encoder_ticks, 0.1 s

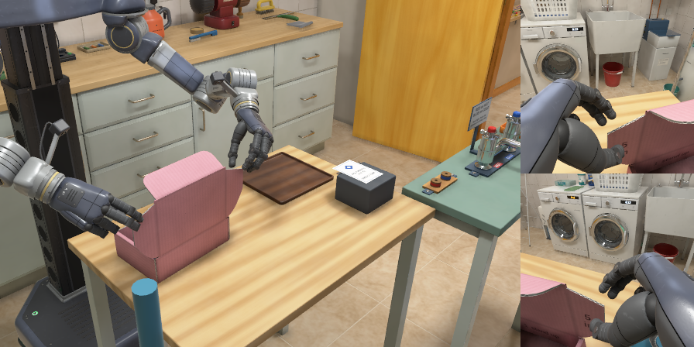R joints 49 66 -69 72 89 -47 14, 654 -182 192, 10 65 -75, 98 5 17, 34, tips 15 22 124, 23 71 125, 6 71 125, -10 40 66, -22 39 60. L joints 41 54 -56 83 59 -54 32, 640 127 191, 16 -63 -76, -98 -4 -17, 33, tips 15 -22 124, 24 -71 125, 6 -71 125, -10 -40 66, -21 -39 59. Torso joints 559. Base. Camera 1404 -591 741, -61 63 -48, 71 70 1
2607,2802,1268,2871,3056,1515,2213,34,15,22,124,23,71,125,6,71,125,-10,40,66,-22,39,60,2518,2657,1416,2997,2722,1435,2417,33,15,-22,124,24,-71,125,6,-71,125,-10,-40,66,-21,-39,59,559,0,0,2048

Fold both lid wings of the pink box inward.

2590,2781,1257,2867,3032,1540,2219,27,15,24,124,23,66,125,6,66,125,-10,40,66,-21,39,60,2496,2638,1408,2984,2696,1462,2422,25,15,-26,124,24,-66,125,6,-65,125,-10,-40,65,-21,-39,60,559,0,0,2048
